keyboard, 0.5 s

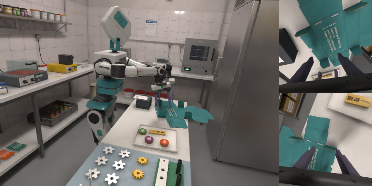R 212 467 1112, 27 96 0, -96 27 -9, 76. L 242 461 1232, -1 87 -49, 97 -11 -21, 90. Base. Camera 566, 2 33 95, 100 -7 0

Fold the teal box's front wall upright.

R> a7 f1 i1 e3 j1 L> a26 f39 s38 k5 q12 j10
